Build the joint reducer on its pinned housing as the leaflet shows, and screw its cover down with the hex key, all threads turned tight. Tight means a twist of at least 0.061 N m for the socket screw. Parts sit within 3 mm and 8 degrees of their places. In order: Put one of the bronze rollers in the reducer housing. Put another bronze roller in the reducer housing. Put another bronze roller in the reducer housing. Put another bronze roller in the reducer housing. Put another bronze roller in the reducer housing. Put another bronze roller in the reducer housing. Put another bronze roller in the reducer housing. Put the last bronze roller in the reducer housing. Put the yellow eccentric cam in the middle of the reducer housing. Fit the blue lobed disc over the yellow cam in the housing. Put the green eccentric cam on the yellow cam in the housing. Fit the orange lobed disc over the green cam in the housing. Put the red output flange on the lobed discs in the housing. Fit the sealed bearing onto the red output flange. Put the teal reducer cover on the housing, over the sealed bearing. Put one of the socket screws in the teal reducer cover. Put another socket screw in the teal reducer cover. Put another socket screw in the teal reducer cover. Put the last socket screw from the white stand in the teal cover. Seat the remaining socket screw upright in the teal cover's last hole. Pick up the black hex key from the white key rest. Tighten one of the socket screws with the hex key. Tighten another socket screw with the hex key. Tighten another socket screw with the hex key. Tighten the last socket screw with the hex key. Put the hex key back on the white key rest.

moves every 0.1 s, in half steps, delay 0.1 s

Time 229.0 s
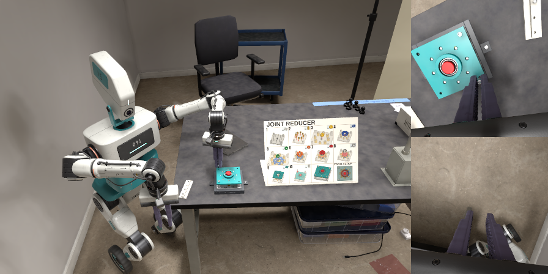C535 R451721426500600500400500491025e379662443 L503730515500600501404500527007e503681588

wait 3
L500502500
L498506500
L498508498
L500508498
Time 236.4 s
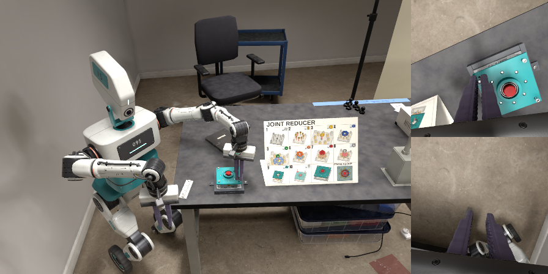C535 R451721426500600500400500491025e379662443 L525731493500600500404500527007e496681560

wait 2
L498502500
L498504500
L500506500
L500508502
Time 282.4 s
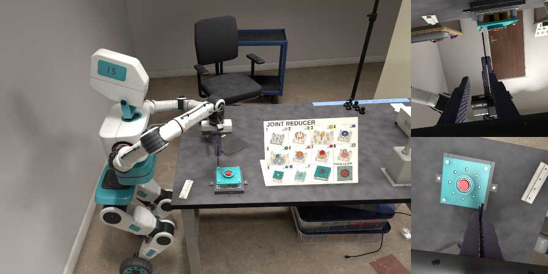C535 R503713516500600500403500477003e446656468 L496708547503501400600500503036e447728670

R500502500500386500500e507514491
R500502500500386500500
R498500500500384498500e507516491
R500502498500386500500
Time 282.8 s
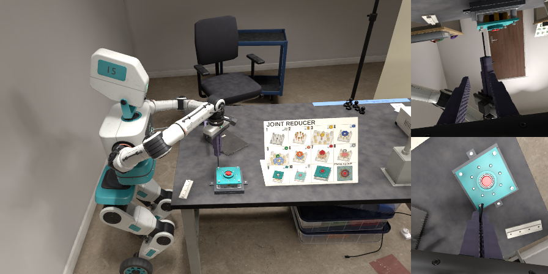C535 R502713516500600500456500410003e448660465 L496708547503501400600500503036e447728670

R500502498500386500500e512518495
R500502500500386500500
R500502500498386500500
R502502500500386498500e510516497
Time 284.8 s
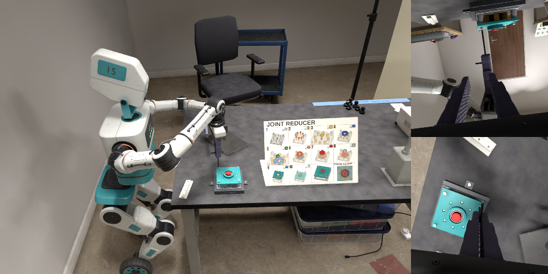C535 R503715516500600500477500597003e454671463 L496708547503501400600500503036e447728670

hold
R500502500
R500504500
R500506500
R500508500
hold
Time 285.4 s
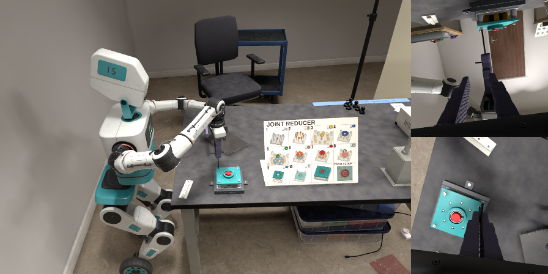C535 R503716516500600500478500597003e454672463 L496708547503501400600500503036e447728670

hold
hold
hold
R500502500500548500500
R500502500500598500500e492486501
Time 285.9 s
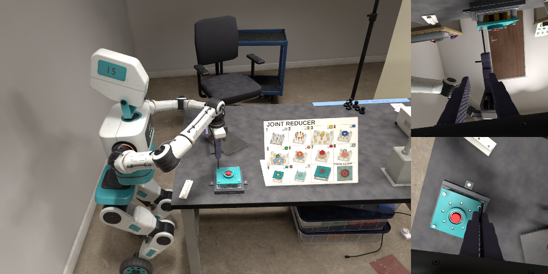C535 R503716516500600500492500600003e454672463 L496708547503501400600500503036e447728670

R500500500500614500500
R500500500500616500500e490484501
R500502500500616500500
R500502500500616500500e490482501
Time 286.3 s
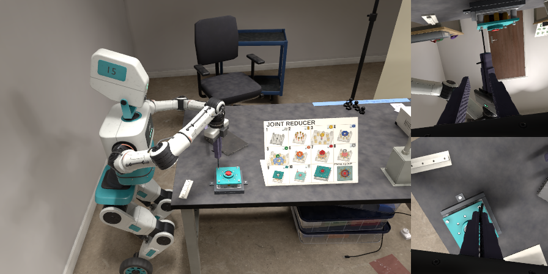C535 R503716515500600500573500569003e452668463 L496708547503501400600500503036e447728670

R500500500500616500500
R498500500502616500500e488480503
R498500500502616500500
R500502502500616502500e488482505
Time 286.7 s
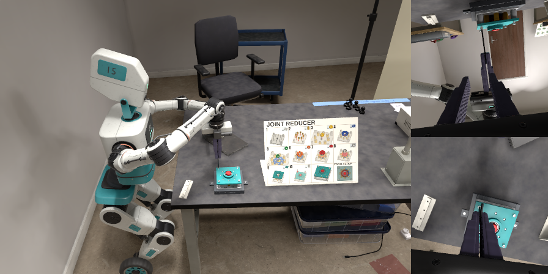C535 R502716515501600500599499487003e450664463 L496708547503501400600500503036e447728670

R500502502500616502500
R500502502500616500500e488482507
R500502502502616500500
R500500502502616500500e486480507
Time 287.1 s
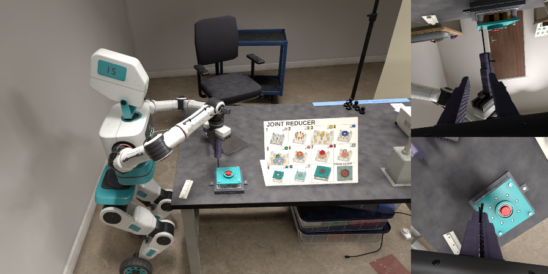C535 R502716516500600500552500414003e448660465 L496708547503501400600500503036e447728670

R500502502500616500500
R500502502500616500500e487476511
R500502500502614500500
R500500500502614500500
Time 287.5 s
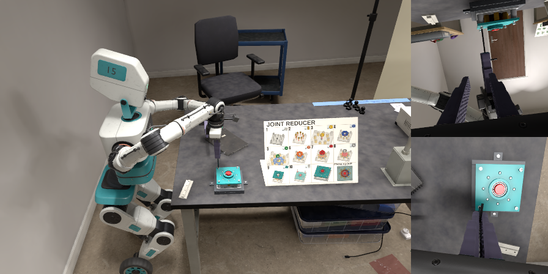C535 R502716516500600500466500406003e445655468 L496707547503500400600500503036e447728670

R500500502500616500500e498496504
R500502502500616502500e504504500
R500500500502616500500e502504498
R500500500502616500500
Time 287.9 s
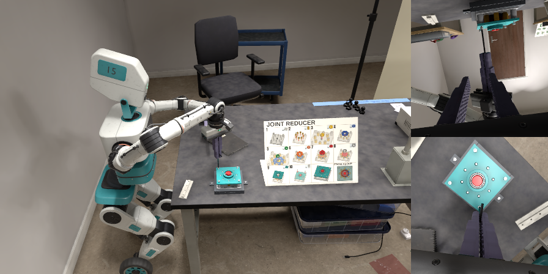C535 R503716516500600500405500467003e444655468 L496708547503501400600500503036e447728670

R500500500500616500500
R500500502500606502500
R500490500500560500500
R500482500500504500500
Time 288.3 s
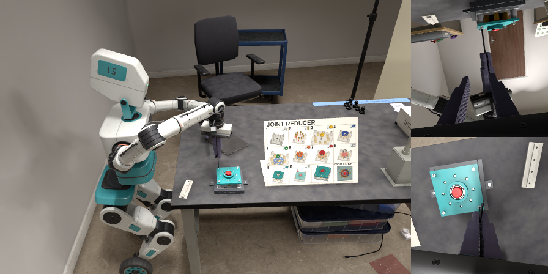C535 R503716516500600500407500537003e443652470 L496708547503501400600500503036e447728670

R500482500500446500500
R500494500500404500500
R500500500500388500500e513520485
R498502500500386500500
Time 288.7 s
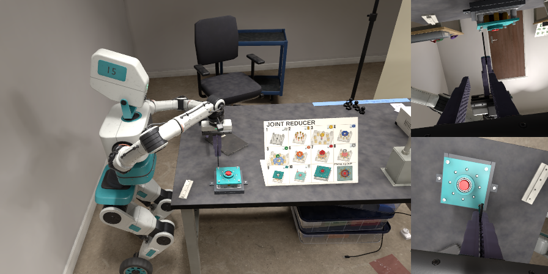C535 R503713516500600500403500476003e445655468 L496708547503501400600500503036e447728670

R498500500500386500500e509516491
R500502498500386500500e506512496
R500502498500386500500
R500502498498386500500e512518493
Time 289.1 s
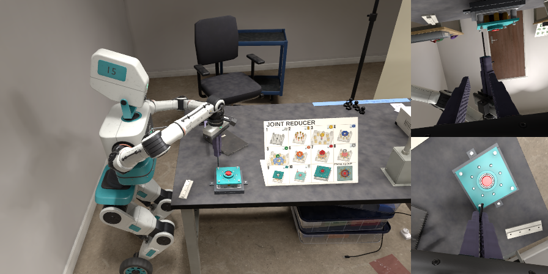C535 R502714516500600500456500410003e447659466 L496708547503501400600500503036e447728670

R502502500500386500500
R500500500500384500500e512518493
R500502498500384500500
R500502500500386498500e510516495
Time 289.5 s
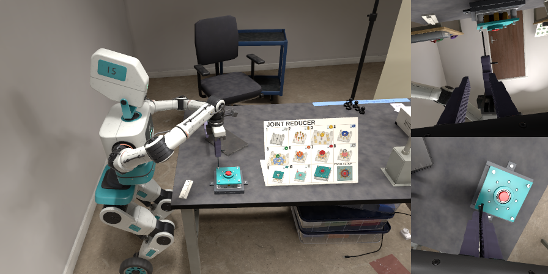C535 R502714516500600500542500409003e450664464 L496708547503501400600500503036e447728670

R502502500500386498500
R500500498498386500500
R500502500500386500500e508514499
R502502500500386500500
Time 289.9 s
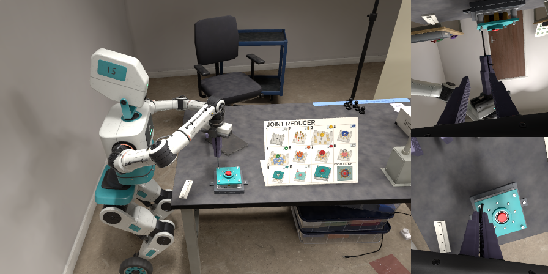C535 R503714516500600500597500475003e452667463 L496708547503501400600500503036e447728670

R500500500500386500500
R500502500500384498500e508514497
R500502500500384498500
R500500502500386500500e500498500
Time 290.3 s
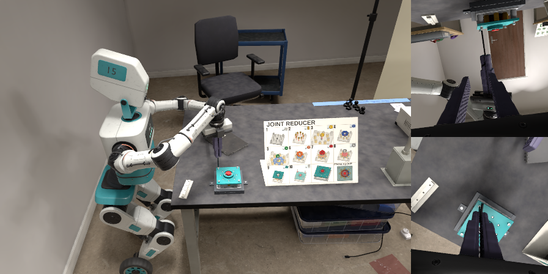C535 R503714515500600500581500559003e454671463 L496708547503501400600500503036e447728670

R500502502500386500500
R500500502500386500500e500500500
R502504500500386500500e496494500
R500500500500392500500
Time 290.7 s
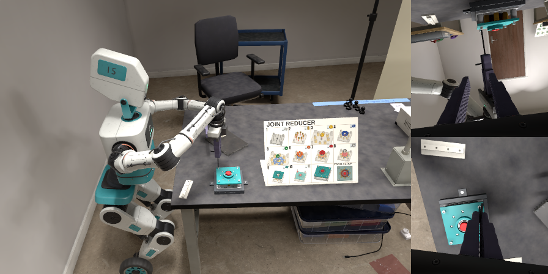C535 R503715516500600500507500600003e454670463 L496708547503501400600500503036e447728670

R500500500500434500500
R500502500500478500500
R500500500
hold
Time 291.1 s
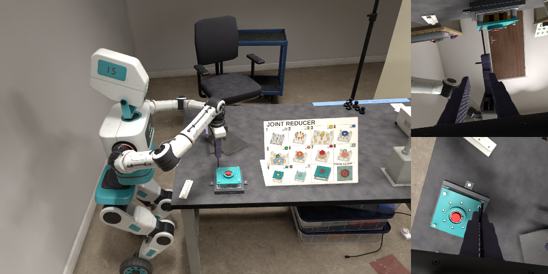C535 R503715516500600500477500597003e454671463 L496708547503501400600500503036e447728670

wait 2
R502502500
R502506500
R500510500
hold
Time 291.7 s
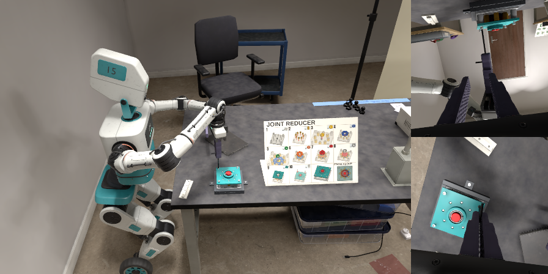C535 R503716516500600500477500597003e455672463 L496708547503501400600500503036e447728670

hold
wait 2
R500502500500550500500e492488499
R498500500500598500500
R498500500500614500500e488484499
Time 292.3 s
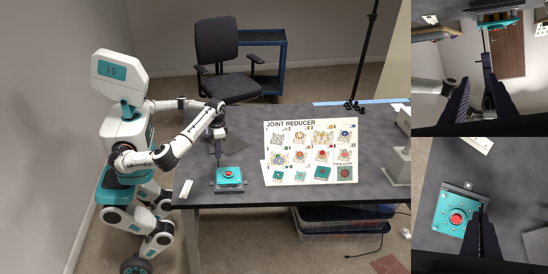C535 R503716516500600500503500600003e453670463 L496708547503501400600500503036e447728670

R498502500500616500500
R498502500500616502500e490482503
R498502500500616502500
R498502500500616502500e490482505
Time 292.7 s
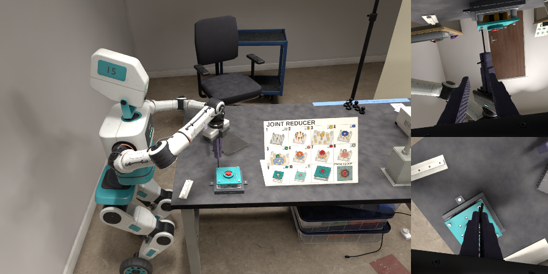C535 R503716515500600500580500560003e451666463 L496707547503501400600500503036e447728670

R498502500500616500500
R498502500500616500500e490482505
R500500500502616502500
R500502500502616502500e490482507
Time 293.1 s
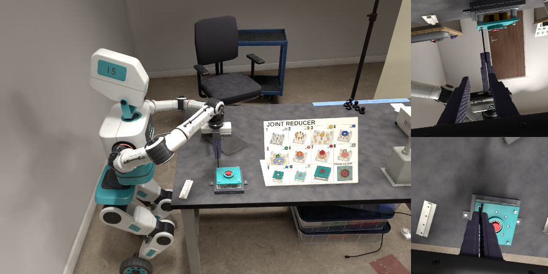C535 R502716515501600500597499476003e449662464 L496707547503501400600500503036e447728670

R500502502500616502500
R500502502500616500500e487478511
R500500502500616500500
R500502502500616500500e487478509
